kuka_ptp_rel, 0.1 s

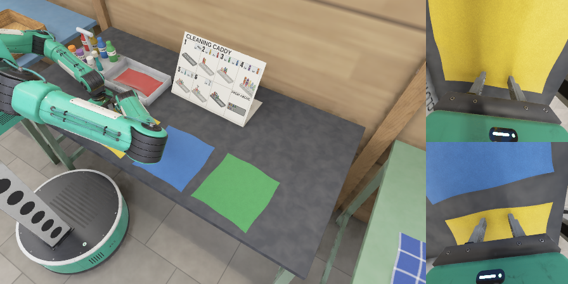R joints 50 76 -87 129 -122 69 -27, 350 -350 20, -1 1 -100, -100 7 1, 50. L joints 60 -2 -96 97 60 -89 6, 363 -151 20, 0 0 -100, -100 8 0, 51. Torso joints 686. Base. Camera -157 -1048 1008, 52 32 -79, 52 -85 0

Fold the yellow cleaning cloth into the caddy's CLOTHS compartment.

R: PTP_REL {A1 -0.12, A2 -0.32, A3 -0.05, A4 -0.31, A5 -0.15, A6 -0.08, A7 0.06}
L: PTP_REL {A1 -0.17, A2 0.05, A3 -0.15, A4 -0.33, A5 -0.18, A6 0.29, A7 -0.25}
